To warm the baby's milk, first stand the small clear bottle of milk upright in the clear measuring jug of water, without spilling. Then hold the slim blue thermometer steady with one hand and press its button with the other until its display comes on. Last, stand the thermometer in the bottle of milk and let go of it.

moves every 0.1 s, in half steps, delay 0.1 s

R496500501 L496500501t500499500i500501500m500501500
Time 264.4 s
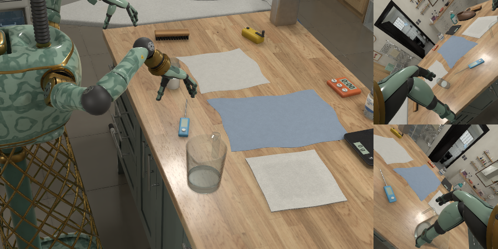C537 R502724581500600500595500532080t513490603i518589604m503590605e454692525 L455708656500600499405500468080t513510603i518411604m503411605e402677695

L503506505t500491501i500509501m500509500
L513514513500502500500t500489501i500513501m500512500
L526528525500504500500t500492501i500509501m500512500
L542542537500506500500t500495500i500505500m500505500
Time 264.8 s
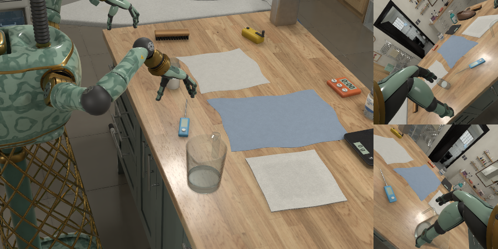C537 R502724581500600500595500532080t513490603i518589604m503590605e454692525 L458710657500600500405500469068t513502604i518421605m503420605e403678695

L552550545500508500500i500500499m500501500
L557554548500508498500t500492500i500505500m500501500
L559556550500508498500t500497500i500502500m500502500
L561556549501508498500t500490501i500507501m500504500
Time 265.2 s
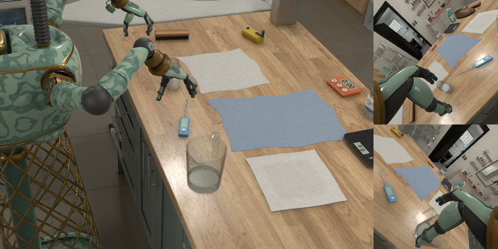C537 R502724581500600500595500532080t513490603i518589604m503590605e454692525 L470721667499600499403499474059t513496605i518425605m503423605e407685700

L561556549501508498500t500501500i500499500m500502500
L561556549501508498500i500499500
L561556549500508498500
L561558549500508498500
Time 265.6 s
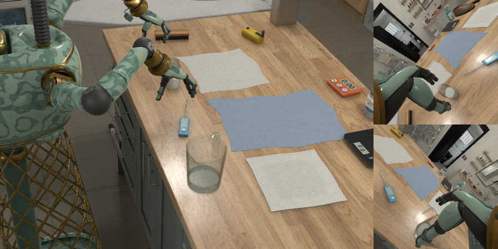C537 R502724581500600500595500532080t513490603i518589604m503590605e453692525 L484734678500600500402499480056t513495605i518426606m504426605e412692703

L556560546501506498500
L549560540501506498500
L536552530
L524538521
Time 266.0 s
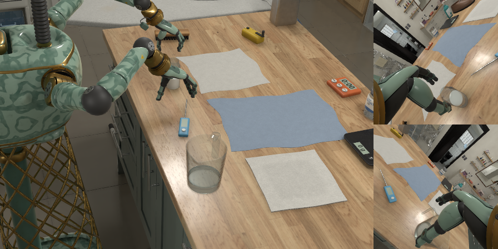C537 R502724581500600500595500532080t513490603i518589604m503590605e453692525 L496747687499600500401499485057t513496605i518426606m504426605e419699702

L511522512
hold
L498500499
hold
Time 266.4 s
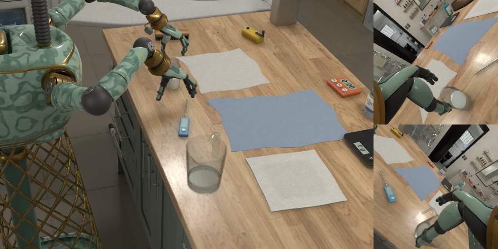C537 R502724581500600500595500532080t513490603i518589604m503590605e453692525 L499751689500600500401500485057t513496605i518426606m504426605e422702702

R498500500 L498500499
hold
hold
L494500499
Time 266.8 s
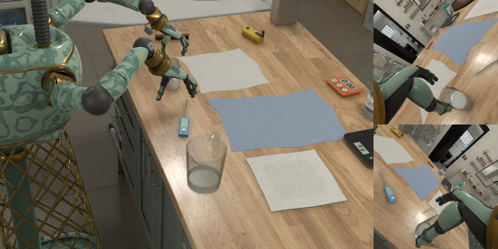C537 R502724581500600500595500532080t513490603i518589604m503590605e453692525 L499751689500600500401500485057t513496605i518426606m504426605e422702701

hold
hold
hold
L498512500t500495500i500504500m500505500
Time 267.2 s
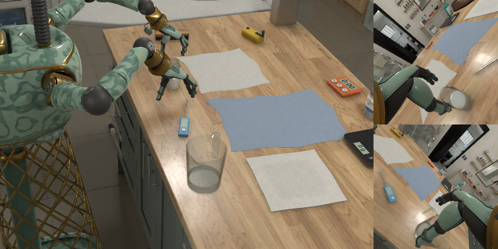C537 R502724581500600500595500532080t513490603i518589604m503590605e453692525 L499751689500600500401500485057t513496605i518426606m504426605e422701702

L500524500
L500530500500500502500i500504500m500505500
L498530500t500496500i500504500m500505500
L496528501t500496500i500505500m500505500
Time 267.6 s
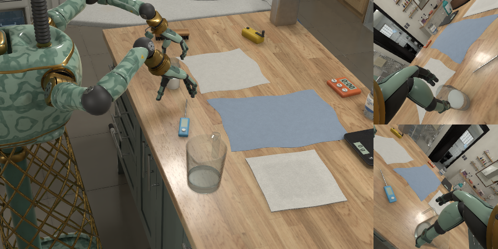C537 R502724581500600500595500532080t513490603i518589604m503590605e453692525 L499756689499600500401499485049t513492605i518430606m504431605e423703701

L496522501t500496500m500505500
L496512499t500496500i500505500m500505500
Lt500496500i500505500m500505500
Lt500496500i500506500m500505500
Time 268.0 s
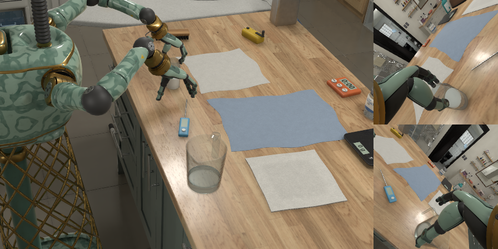C537 R502724581500600500595500532080t513490603i518589604m503590605e453692525 L499760689499600500401499485039t513487605i518435606m504436605e424705702

Lt500501500i500506500m500500499
Lt499500500i500501500m500501500
Lt500494499i500503499m500502499
L496498499t501487498i500505498m500504499
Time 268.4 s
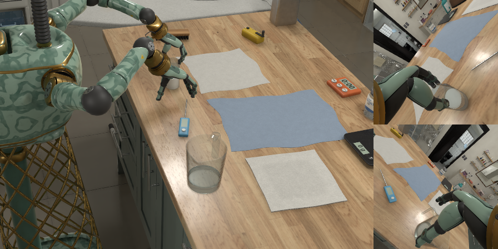C537 R502724581500600500595500532080t513490603i518589604m503590605e453692525 L499760689499600500401499485037t513488605i518439606m504437605e424705702

L497486497t501484497i500508498m500505498
L495472489m500505499
L492464467i500509499m500506499
L489462445
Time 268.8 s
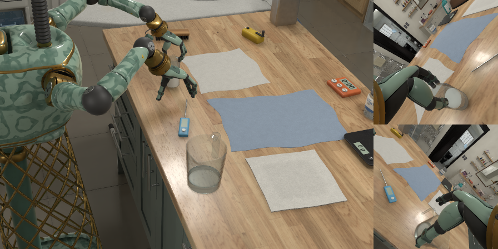C537 R502724581500600500595500532080t513490603i518589604m503590605e453692525 L499756687499600500401499485034t513485604i518439605m503438605e423703701

L487474427500500498500i499509498e517486484
L487494419e522494482
L488520433
L492534457
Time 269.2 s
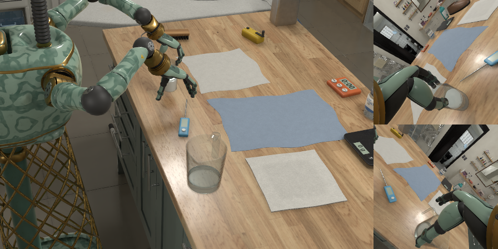C537 R502724581500600500595500532080t513490603i518589604m503590605e453692525 L497753672500600500401500485034t513486604i517439605m503438605e426700699

L493536479
L494530491
L495516497
L496504501
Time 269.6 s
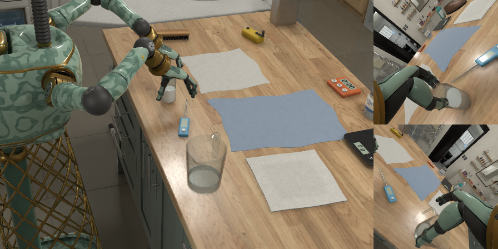C537 R502724581500600500595500532080t513490603i518589604m503590605e453692525 L496760667500600500401500485034t513486604i517439605m503438605e429702697

hold
hold
hold
L496502501
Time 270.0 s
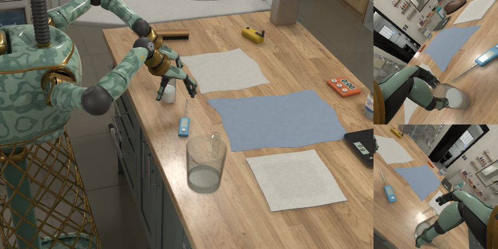C537 R502724581500600500595500532080t513490603i518589604m503590605e453692525 L496760667500600500401500485034t513486604i517439605m503438605e429702697

hold
R497500505t500504501i500496501m500496500 Lt501490499i500507499m500505499
R494504520t500512501i500488501m500488500 Lt500496500i500502500m500502500
R493508539500498500500t500511501i500488501m500488500 Lt500501500i500499500m500499500
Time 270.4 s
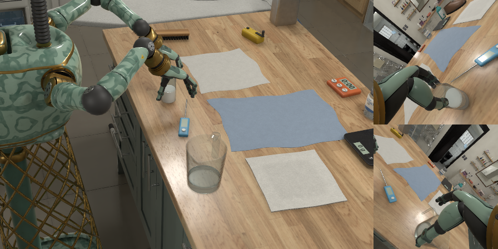C537 R502724581500600500595500532080t513492604i518587605m503588605e454692525 L496760667500600500401500485034t513486604i517439605m503438605e429702697

R492514568500496500500t500506500i500494500m500489500 L497502503t500502500i500498500m500497500
R491520591500494500500t500504500i500497500m500495500 L497500503t500503500i500497500m500496500
R490524603500492498500t500503500m500499500 L497486503t500504500i500496500m500495500
R488526606501492498500t500513500i500492500m500497500e537476586 L495468503t500507500i500490500m500491500
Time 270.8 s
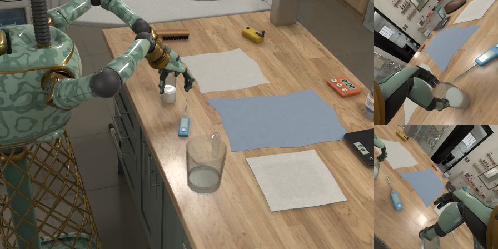C537 R501728597500600499594501535062t513501605i518577606m503576605e458685534 L496760667500600500401500485040t513489604i517437605m503435606e429702697

R486526606502494500500t500503500i500499500m500499500e536486592 L485452516t500505500
R486524606502494500500t500512500i500493500m500495500e532492599 L473442533i500494500
R486524606502492500500t500496500i500502500m500501500 L460450555
R487524608502492500500m500501500 L451464571
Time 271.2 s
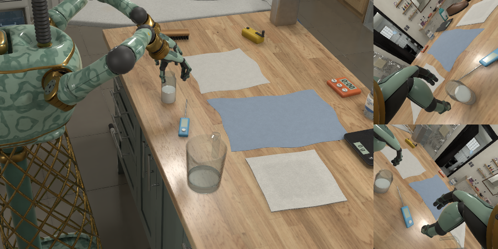C537 R500734620500600499592500539049t513510605i518571606m503573605e465680554 L493749673500600500401500485053t513494605i518428605m503427606e424698699

R489524608502494500500 L447472579
R489526608502494500500e508530603 L449474578
R490526605502494500500e504540602 L452476573
R491528601502494500500e495546600 L456476564
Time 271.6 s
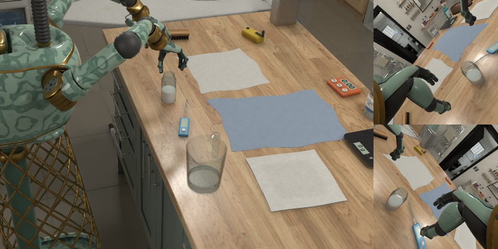C537 R498739644500600499590501544057t513505605i518574606m503575605e467683576 L482743690501600499401501485054t513494605i518428605m503427606e408699707

R493534592502494500500 L466480545
R493542582502494500500 L478488528
R495542557 L488494511
R497536530
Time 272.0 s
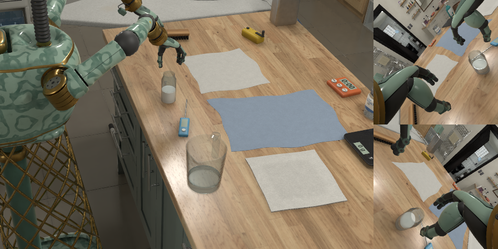C537 R496747664499600499588501548057t513505605i518574606m503575605e465693596 L476740700500600499401500485054t513494605i518428605m503427606e399702710

R498518511
R498504499
hold
hold
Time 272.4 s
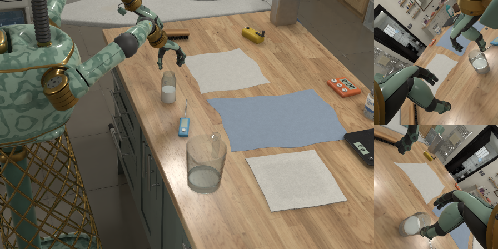C537 R496751667500600499588501548057t513505605i518574606m503575605e464697601 L476739700500600500401500485054t513494605i518428605m503427606e399702710

L498500499
hold
R497500495
R496500491
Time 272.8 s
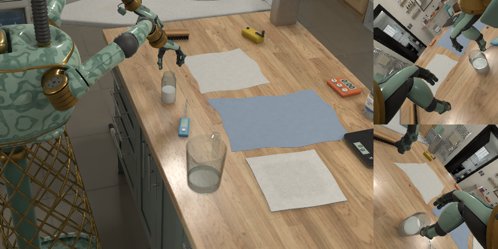C537 R496751668500600499588501548057t513505605i518574606m503575605e464697601 L476739700500600500401500485054t513494605i518428605m503427606e399702710

hold
hold
hold
hold
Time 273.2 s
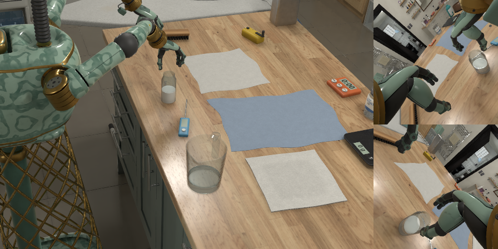C537 R496751667500600500588500548057t513505605i518574606m503575605e464697601 L476739700500600500401500485054t513494605i518428605m503427606e399702710

R499512494t500504500i500497500m500495500
R501524494502500500500
R500530492i500496500m500495500
R498532492t500504500i500496500m500495500
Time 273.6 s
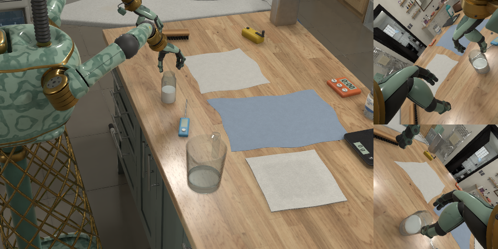C537 R497754667500600500588500548051t513507605i518572606m504571605e464698601 L476739700500600500401500485054t513494605i518428605m503427606e399702710

R497528495i500496500m500495500
R497522495t500504500i500496500m500495500
R497512495t500504500i500495500m500495500
Rt500504500i500495500m500495500
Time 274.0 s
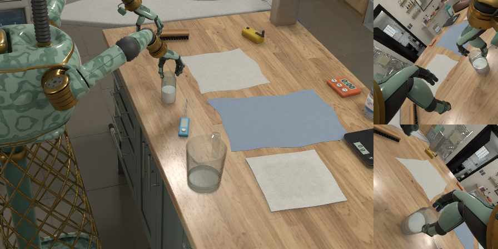C537 R497760666500600500588500548043t513511605i518567606m504565605e465700601 L476739700500600500401500485054t513494605i518428605m503427606e399702710

Rt500504500i500495500m500495500
Rt500501500i500494500m500495500
Rt500499500i500499500m500495500
Rt500503499i500498499m500499499
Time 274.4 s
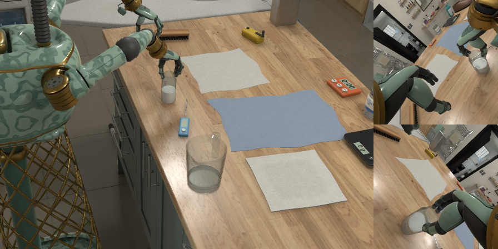C537 R497760666500600500588500548037t513512605i518562606m504560606e465700601 L476739700500600500401500485054t513494605i518428605m503427606e399702710

R497498495t501510499i500496499m500499499
R498482492t501515498i500492498m500499499e503504497
R501462485t500511499i500493499
R503440470t500510498i500492498m500496499
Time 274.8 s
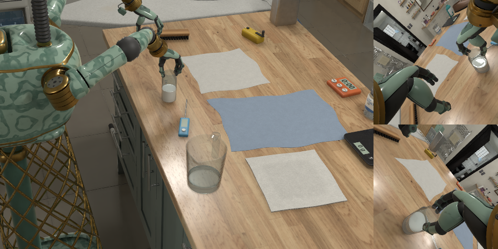C537 R497758666500600500588500548034t513514605i518562605m503560605e465700600 L476740700500600500401500485054t513494605i518428605m503427606e399702710

R509424451t500511498i499491498
R515430426t501512498i499490498
R519444409t501514498m500496499e520464421
R524456402t501515498e519474415
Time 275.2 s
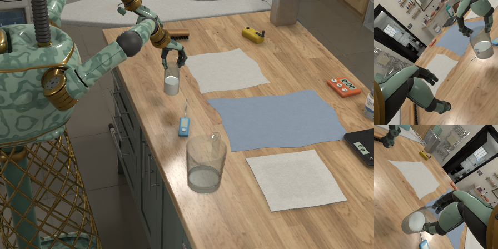C537 R500743654500600501588500548034t513514604i518561605m503559605e467689590 L476739700500600500401500485054t513494605i518428605m503427606e399702710

R525460399e513480415
R525462399i500490498e506488414
R525462399e500494416
R525464397e497500418
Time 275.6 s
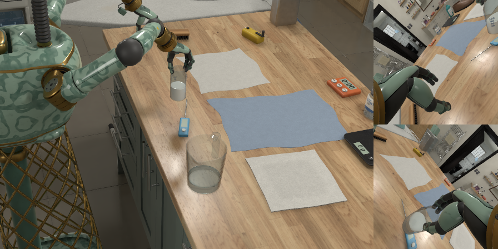C537 R505734633500600501588499548033t513514605i518562605m503559605e469684569 L476739700500600500401500485054t513494605i518428605m503427606e399702710

R525464397e492504422
R525464397e489510427
R527464397e486514431
R527468397e485518438
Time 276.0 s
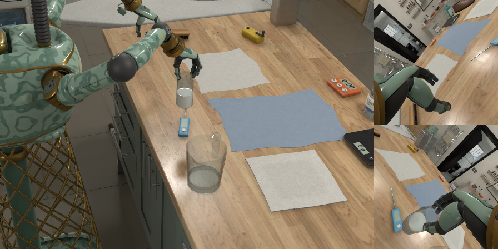C537 R511726611500600501588499548033t513514605i518562605m503559605e467684550 L476739700500600500401500485054t513494605i518428605m503427606e398702710

R527472397e485522444
R528476395e486524450
R528480393e485526456
R528488393
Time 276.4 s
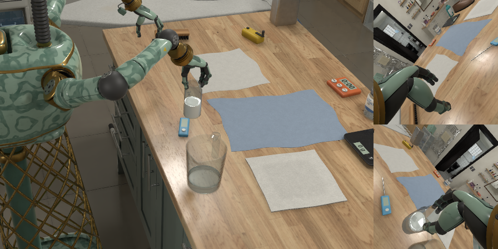C537 R517720589500600501588499548033t513514605i518562605m503559605e462689536 L476739700500600500401500485054t513494605i518428605m503427606e398702710

R526492395
R527494397
R524496404
R519498425
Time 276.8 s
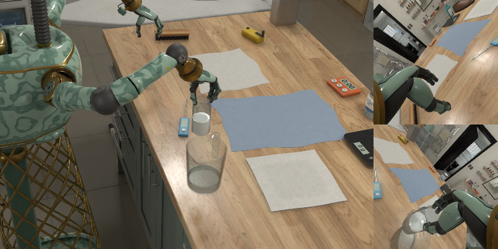C537 R523718566500600501588500548033t513514605i518562605m503559605e459694528 L476739700500600500401500485054t513494605i518428605m503427606e398702710

R511500450
R504500474
hold
hold
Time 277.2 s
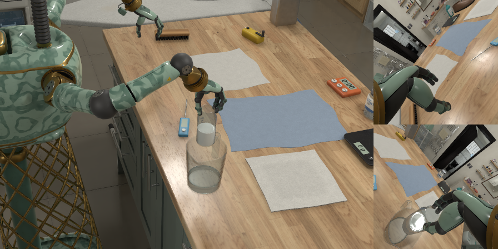C537 R525719557500600501588500548033t513514605i518562605m503559605e458696526 L476739700500600500401500485054t513494605i518428605m503427606e399702710

hold
R496498501500500498500
R496498501
R496506501 L501502494
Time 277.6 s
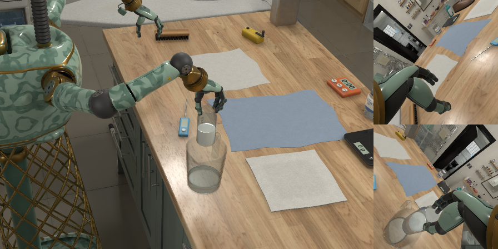C537 R525718557500600500588499548033t513514605i518562605m503559605e458696526 L476739700500600500401500485054t513494605i518428605m503427606e398702710

R495520503502500501500 L507510480498502500500
R495542505505500503500 L519520460496504499500
R497566503 L531528441496506499500
R496584501 L538534427494506499500
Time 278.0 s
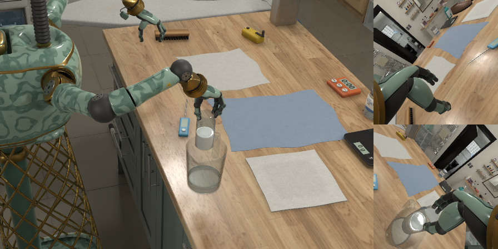C537 R525725558499600502588500548033t513514605i518562605m503559605e457698525 L479742694500600498401500487054t513494605i518428605m503427606e401701709

R496592499 L541538420494508499500
R496590499 L542540418493508498500
R494582501 L542540418491508498500e572510473
R494570501 L540540418491508498500e571516469
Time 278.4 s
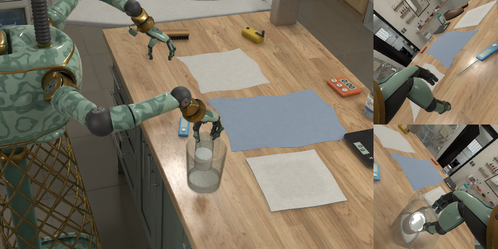C537 R525745557499600502588500548033t513514605i518562605m503559605e456705521 L489751676500600494400499493054t513494605i518428605m503427606e414700705

R494560501 L541538420491508498500e573516460
R494546501e507516502 L543538420491508498500e571520454
R496532501 L543540420493508498500e570528448
R496518501 L543540420493506498500
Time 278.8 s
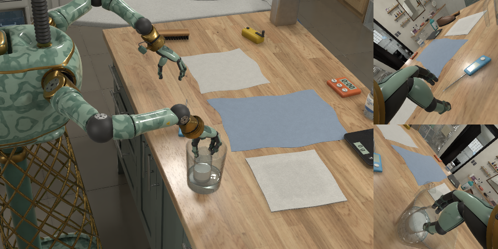C537 R525758557499600502588500548033t513514605i518562605m503559605e456709520 L499759657499599488400499499054t513494605i518428605m503427606e429703697

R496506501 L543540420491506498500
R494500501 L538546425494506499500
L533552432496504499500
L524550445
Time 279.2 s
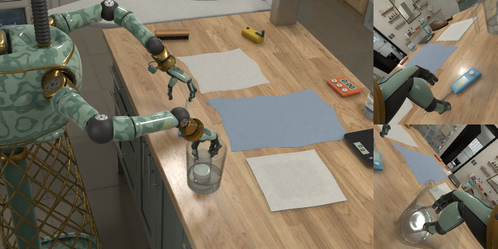C537 R525759558499600502588499548033t513514605i518562605m503559605e456710520 L508769640498599484400499504054t513494605i518428605m503427606e442709684

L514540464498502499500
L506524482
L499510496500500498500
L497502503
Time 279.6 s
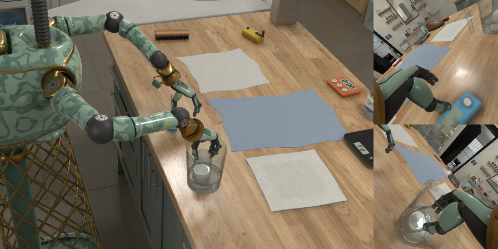C537 R525759557499600503588499548033t513514605i518562605m503559605e456710520 L511777633499598482400499505054t513494605i518428605m503427606e446716675

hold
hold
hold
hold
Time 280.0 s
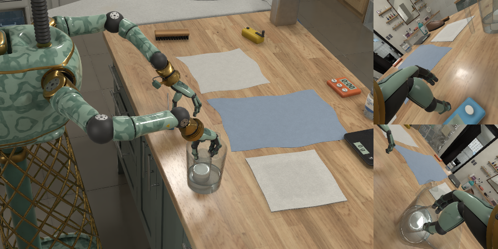C537 R525759558499600503588499548033t513514605i518562605m503559605e456710520 L511777633499598482400500505054t513494605i518428605m503427606e446716675

hold
hold
Rt500507499i499495499m500498499 L482498510500498500500
Rt499500500i500499500m500499500 L466498521500494500500
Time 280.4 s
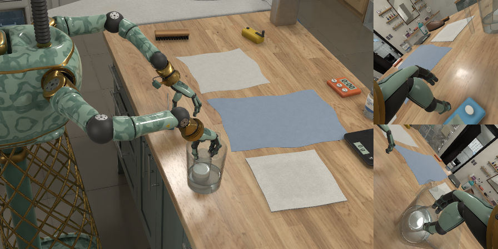C537 R525759558499600503588499548033t513514605i518562605m503559605e456710520 L511777633499598483400500504054t513494605i518428605m503427606e446716675

R494500499t500498500i500502500m500502500 L448500531500490500500
R492494500t500498500i500503500m500503500 L435500538500488500500
R492480502t500497500i500504500m500505500 L442500532500488500500
R492460502t500495500i500506500m500509500 L458500522500492500500
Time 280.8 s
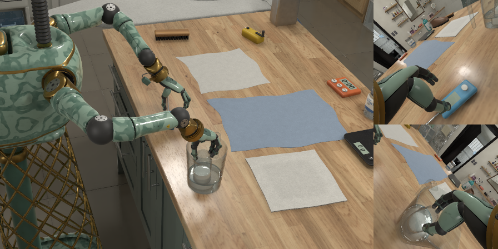C537 R524758557499600502588500548038t513512605i518564605m503561605e455710520 L500777640501598483400500497054t513494605i518428605m503427606e442713684

R494432501t500497500 L476500512500496500500
R494414508
R486422536
R473442566
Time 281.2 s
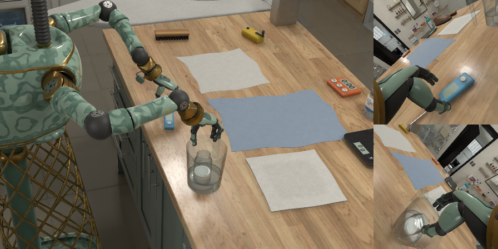C537 R524743559499600503588499548048t512509605i518569605m503569605e455707520 L497777642502598482400500494054t513494605i518428605m503427606e439712688

R465466586
R462484589
R468494571
R479498548
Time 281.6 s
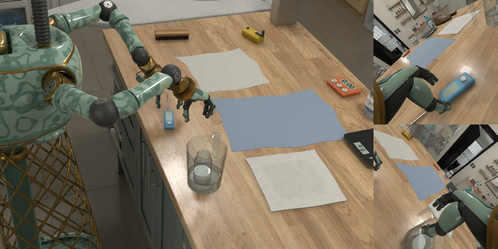C537 R517737576499600502588500548048t513509605i518569605m503570605e458700524 L497777642501598482400500494054t513494605i518428605m503427606e439712688

R487500524
hold
R496500501 L496500501
hold
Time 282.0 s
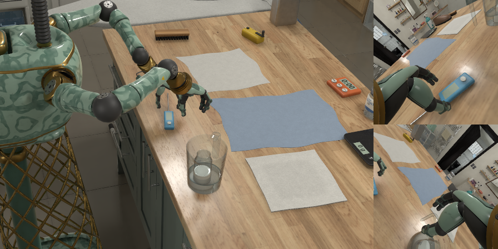C537 R516737581499600502588500548048t512509605i518569605m503570605e459698526 L497777642501598483400500494054t513494605i518428605m503427606e439712688

hold
hold
R497500503
R495498505
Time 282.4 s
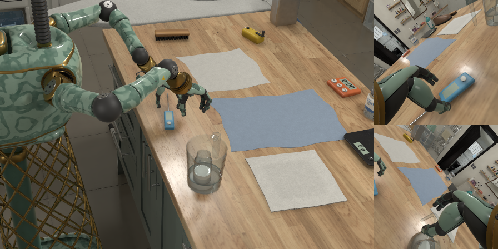C537 R516737581499600502588500548048t512509605i518569605m503570605e459698526 L497777642501598482400500494054t513494605i518428605m503427606e439712688

R495498505 L496502501
hold
L497500503
hold
